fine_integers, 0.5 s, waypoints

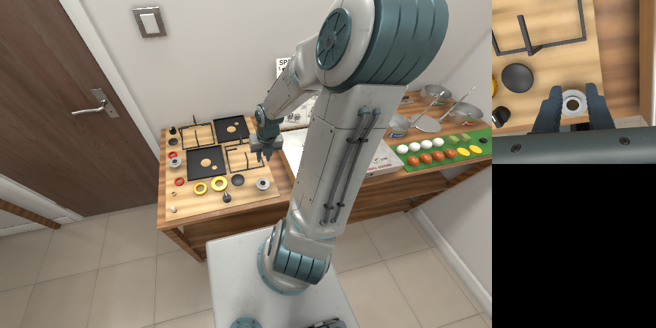R 419 -40 136, 5 0 -100, -9 -100 0, 26. Base. Head -14 54. Camera -6 133 728, 57 -14 -81, -24 -97 0
41943,-3956,13562,31351,-1409,727,2554,0,0,0,-2373,9483

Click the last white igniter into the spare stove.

37957,16194,12518,31417,-821,347,2554,-2,0,1,-2371,9483
